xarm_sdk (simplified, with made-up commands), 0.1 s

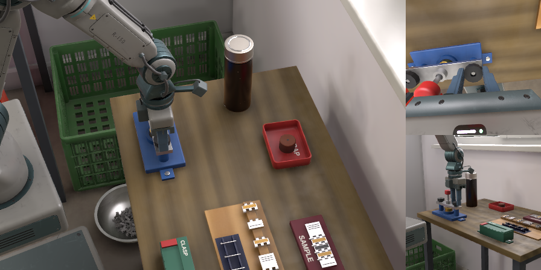R 416 -65 83, 0 0 -100, -26 -97 0, 35. Base. Camera 102 -978 1180, 27 60 -75, 90 -43 -2
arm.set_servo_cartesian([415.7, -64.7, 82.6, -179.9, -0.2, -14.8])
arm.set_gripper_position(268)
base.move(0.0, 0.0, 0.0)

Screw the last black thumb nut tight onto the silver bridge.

arm.set_servo_cartesian([415.7, -64.6, 81.6, -179.9, -0.2, -42.6])
arm.set_gripper_position(192)
base.move(0.1, 0.0, 0.0)
